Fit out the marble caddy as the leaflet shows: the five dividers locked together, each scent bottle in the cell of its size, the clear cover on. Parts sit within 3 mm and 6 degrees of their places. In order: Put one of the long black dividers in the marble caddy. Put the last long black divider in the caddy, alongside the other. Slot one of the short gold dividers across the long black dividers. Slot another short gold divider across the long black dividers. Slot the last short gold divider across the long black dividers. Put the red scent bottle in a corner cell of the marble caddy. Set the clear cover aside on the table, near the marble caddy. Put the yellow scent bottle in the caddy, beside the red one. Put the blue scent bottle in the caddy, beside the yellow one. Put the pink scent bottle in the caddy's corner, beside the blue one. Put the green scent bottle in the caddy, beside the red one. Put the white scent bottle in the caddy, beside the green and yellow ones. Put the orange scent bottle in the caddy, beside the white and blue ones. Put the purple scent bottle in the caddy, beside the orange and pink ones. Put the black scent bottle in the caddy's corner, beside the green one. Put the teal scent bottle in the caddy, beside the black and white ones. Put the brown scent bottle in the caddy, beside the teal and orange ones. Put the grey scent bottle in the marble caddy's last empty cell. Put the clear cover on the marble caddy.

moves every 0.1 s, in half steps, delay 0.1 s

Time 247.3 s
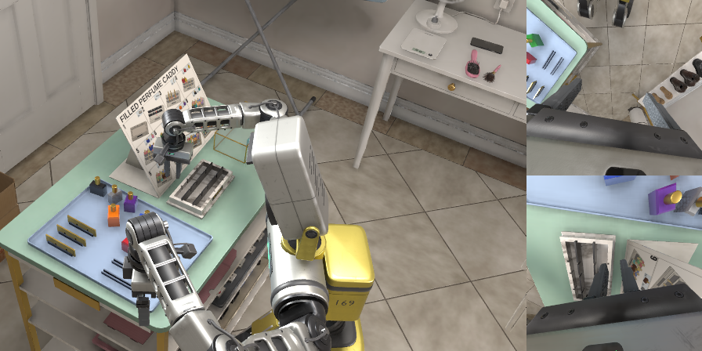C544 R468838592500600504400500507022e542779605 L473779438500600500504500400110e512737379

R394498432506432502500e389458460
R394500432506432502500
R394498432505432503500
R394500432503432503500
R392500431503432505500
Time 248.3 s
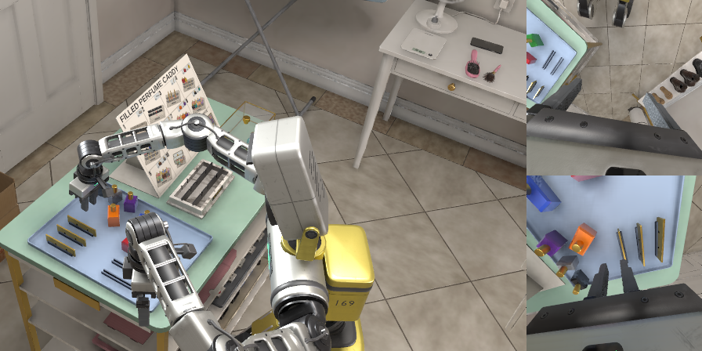C544 R411840554489599506452500412022e486774567 L473779438500600500504500400110e512737379

R485522494
R495512503
R498504501
hold
hold
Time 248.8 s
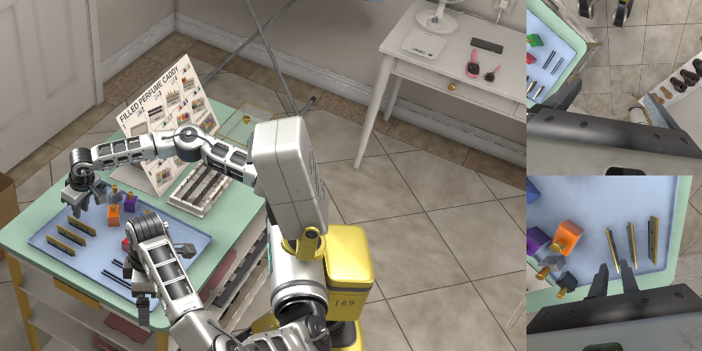C544 R409843553488599506452500412022e485777564 L473779438500600500504500400110e512737379

hold
R502532501
R502564501
R500570500
R500554500
R500530500
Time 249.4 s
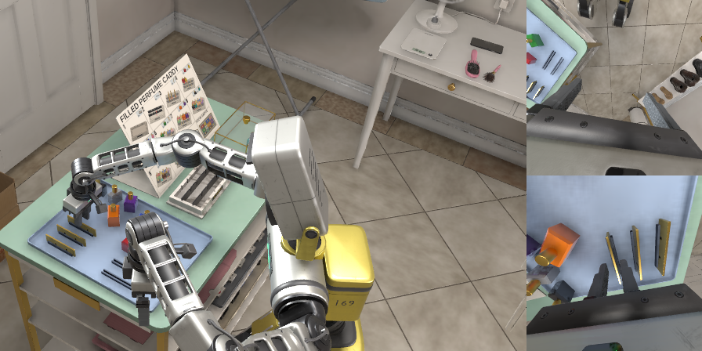C544 R409854553488599506452500412022e484782563 L473779438500600500504500400110e512737379

R500510500
hold
hold
R500500500500500500478
hold
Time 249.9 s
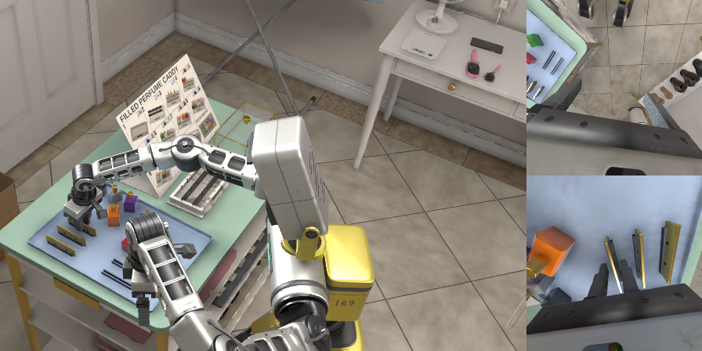C544 R409858553488599506452500412022e484784562 L473779438500600500504500400110e512737379

R500500500
hold
R500496500
R500474500
R500446500
R501418502e508452515
